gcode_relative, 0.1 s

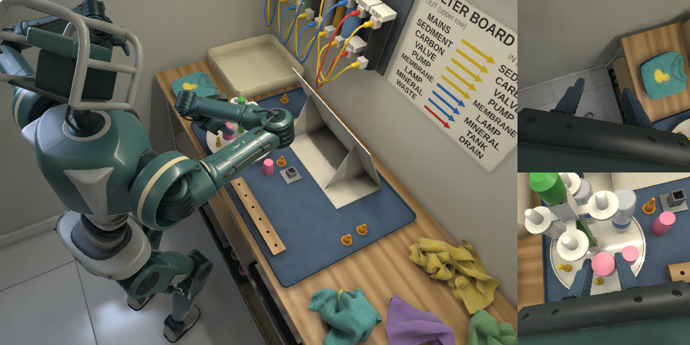R 437 -67 978, 56 -26 -78, -41 -91 1, 35. L 398 391 1090, 35 24 -91, 57 -82 0, 59. Base. Camera -227 -614 1877, 51 31 -80, 58 -81 6

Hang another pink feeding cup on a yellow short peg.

T1 G91 G1 X12.3 Y19.3 Z-1.5 A0.1 B0.3 C-0.6 S25.5
T2 G91 G1 X0.0 Y0.0 Z0.0 A0.0 B0.0 C0.0 S59.2
